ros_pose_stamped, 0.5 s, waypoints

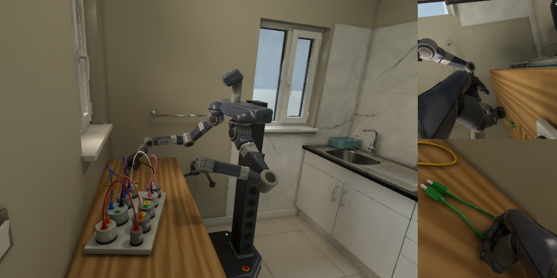R 653 -313 816, 0 0 -100, 100 -1 0, 0, tips 18 38 107, 19 53 108, 6 43 73, -10 40 65, -22 39 59. L 349 173 980, 60 -59 -54, 70 72 0, 25, tips 15 -19 124, 15 -74 125, 6 -43 74, -10 -40 66, -21 -39 59. Base. Camera 619 1343 1504, -29 -92 -26, -96 29 6
right_pose: {position: {x: 0.6526, y: -0.3126, z: 0.8160}, orientation: {x: 0.710, y: 0.704, z: 0.001, w: 0.001}}
right_gripper: {position: 0.0000}
right_thumb: {thumb_x: 0.0178, thumb_y: 0.0376, thumb_z: 0.1068}
right_index: {index_x: 0.0192, index_y: 0.0526, index_z: 0.1078}
right_middle: {middle_x: 0.0063, middle_y: 0.0431, middle_z: 0.0733}
right_ring: {ring_x: -0.0098, ring_y: 0.0401, ring_z: 0.0651}
right_little: {little_x: -0.0216, little_y: 0.0394, little_z: 0.0585}
left_pose: {position: {x: 0.3492, y: 0.1728, z: 0.9803}, orientation: {x: 0.331, y: 0.814, z: -0.181, w: 0.443}}
left_gripper: {position: 0.0245}
left_thumb: {thumb_x: 0.0149, thumb_y: -0.0193, thumb_z: 0.1240}
left_index: {index_x: 0.0149, index_y: -0.0742, index_z: 0.1249}
left_middle: {middle_x: 0.0060, middle_y: -0.0433, middle_z: 0.0743}
left_ring: {ring_x: -0.0098, ring_y: -0.0401, ring_z: 0.0664}
left_little: {little_x: -0.0211, little_y: -0.0395, little_z: 0.0593}
base: {forward: 0.0000, left: 0.0000, turn_left: 0.000}

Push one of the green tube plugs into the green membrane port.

right_pose: {position: {x: 0.6522, y: -0.3126, z: 0.8424}, orientation: {x: 0.699, y: 0.715, z: -0.002, w: 0.003}}
right_gripper: {position: 0.0001}
right_thumb: {thumb_x: 0.0218, thumb_y: 0.0640, thumb_z: 0.0863}
right_index: {index_x: 0.0252, index_y: 0.0290, index_z: 0.0873}
right_middle: {middle_x: 0.0063, middle_y: 0.0432, middle_z: 0.0674}
right_ring: {ring_x: -0.0097, ring_y: 0.0400, ring_z: 0.0597}
right_little: {little_x: -0.0204, little_y: 0.0392, little_z: 0.0548}
left_pose: {position: {x: 0.3493, y: 0.1726, z: 0.9804}, orientation: {x: 0.331, y: 0.814, z: -0.180, w: 0.443}}
left_gripper: {position: 0.0244}
left_thumb: {thumb_x: 0.0149, thumb_y: -0.0192, thumb_z: 0.1239}
left_index: {index_x: 0.0146, index_y: -0.0742, index_z: 0.1248}
left_middle: {middle_x: 0.0059, middle_y: -0.0433, middle_z: 0.0744}
left_ring: {ring_x: -0.0099, ring_y: -0.0401, ring_z: 0.0667}
left_little: {little_x: -0.0209, little_y: -0.0395, little_z: 0.0593}
base: {forward: 0.0000, left: 0.0002, turn_left: 0.000}
